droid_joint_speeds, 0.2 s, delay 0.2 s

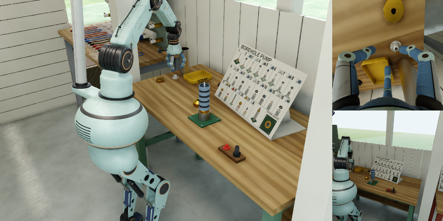R joints -18 46 80 -3 47 -7, 543 188 87, -1 0 -100, 89 45 -1, 62, tips 0 -39 146, 34 19 147, -34 20 146. Torso joints 274. Base. Camera -880 -1169 880, 61 62 -49, 69 -72 -6

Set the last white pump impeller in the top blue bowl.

[-0.05, 0.10, -0.18, -0.06, 0.08, 0.20, 0.56, 0.000, 0.000, 0.000, 0.000, 0.000, 0.000, 0.000, 0.000, 0.000, 0.000, 0.000, 0.000, 0.00]
